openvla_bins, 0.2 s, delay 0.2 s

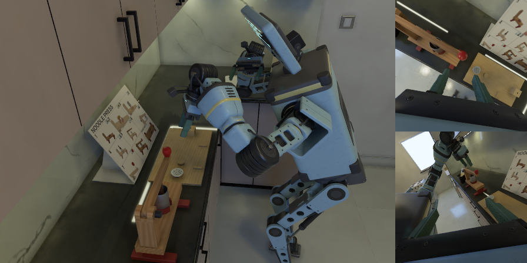R 203 -238 1410, -35 73 -59, -89 -7 44, 110. L -51 -10 1114, -33 82 47, -15 -54 83, 54. Base. Camera 931, -3 -84 -55

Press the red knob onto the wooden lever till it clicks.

done
